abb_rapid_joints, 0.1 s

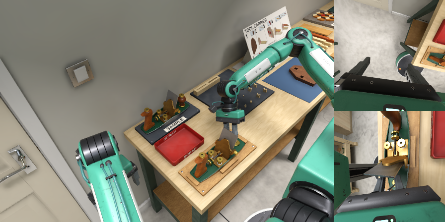R joints 109 26 -108 109 -44 63 -25, 427 18 84, -42 35 -84, 91 10 -41, 24. L joints 161 73 -139 98 110 -108 20, 463 528 260, 0 0 -100, 0 -100 0, 110. Torso joints 508. Base. Camera 90 627 894, 56 -46 -69, -69 -72 -9
T_ROB_R: MoveAbsJ [109.5,25.6,-108.0,108.7,-43.7,62.8,-24.6], vmax, fine, tool0;
T_ROB_R: g_MoveTo 23.5;
T_ROB_L: MoveAbsJ [161.4,73.0,-138.5,98.1,110.0,-108.4,20.2], vmax, fine, tool0;
T_ROB_L: g_MoveTo 110.0;
Set_torso [508.2];
Set_base [0.0,0.0,0.0];

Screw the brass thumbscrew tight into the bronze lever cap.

T_ROB_R: MoveAbsJ [102.7,23.2,-105.8,99.5,-32.8,74.8,-32.8], vmax, fine, tool0;
T_ROB_R: g_MoveTo 0.0;
T_ROB_L: MoveAbsJ [161.4,72.9,-138.5,98.1,110.1,-108.6,20.2], vmax, fine, tool0;
Set_torso [507.3];
Set_base [-0.1,-0.2,0.0];
